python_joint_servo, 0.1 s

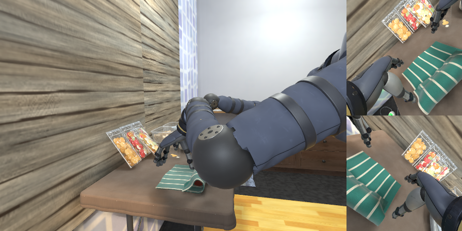R joints 52 39 -53 96 47 -70 28, 603 -165 88, -4 2 -100, 95 32 -4, 96, tips 15 -12 123, 21 105 124, 4 106 125, -12 107 122, -27 101 104. L joints 58 28 -69 102 35 -77 63, 565 43 88, -2 -10 -99, -99 11 1, 96, tips 15 12 123, 21 -106 124, 4 -106 125, -13 -107 121, -28 -104 102. Torso joints 609. Camera 257 674 337, 45 -89 -12, -90 -44 -3
right.servo_j([0.902, 0.674, -0.933, 1.670, 0.828, -1.215, 0.481])
right.gripper.move(0.096)
right.move_thumb(0.015, -0.012, 0.123)
right.move_index(0.021, 0.105, 0.124)
right.move_middle(0.004, 0.106, 0.125)
right.move_ring(-0.012, 0.107, 0.122)
right.move_little(-0.027, 0.101, 0.104)
left.servo_j([1.017, 0.487, -1.203, 1.782, 0.602, -1.347, 1.097])
left.gripper.move(0.096)
left.move_thumb(0.015, 0.012, 0.123)
left.move_index(0.021, -0.106, 0.124)
left.move_middle(0.004, -0.106, 0.125)
left.move_ring(-0.013, -0.107, 0.121)
left.move_little(-0.028, -0.104, 0.102)
torso.move(0.609)

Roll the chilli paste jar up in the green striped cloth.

right.servo_j([0.799, 0.834, -0.882, 1.844, 0.813, -1.117, 0.497])
right.move_thumb(0.015, -0.013, 0.123)
right.move_index(0.021, 0.106, 0.124)
right.move_little(-0.028, 0.104, 0.102)
left.servo_j([0.974, 0.436, -1.272, 1.921, 0.352, -1.455, 1.262])
left.move_ring(-0.013, -0.107, 0.122)
left.move_little(-0.028, -0.105, 0.102)
